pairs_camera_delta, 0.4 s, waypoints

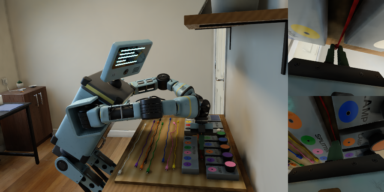R 293 260 1214, -1 100 -9, 98 0 -18, 0. L 381 134 1741, 17 47 87, -98 2 18, 11. Base. Camera 631, -6 -97 -25

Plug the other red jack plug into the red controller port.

R: position x=+2 y=+29 z=+7 rotation rx=-0.5 ry=-0.1 rz=+0.0 | L: position x=-2 y=-28 z=-12 rotation rx=+0.2 ry=-0.6 rz=+0.1 grip=-11 | base forward=+0 left=+0 turn_left=+0.0
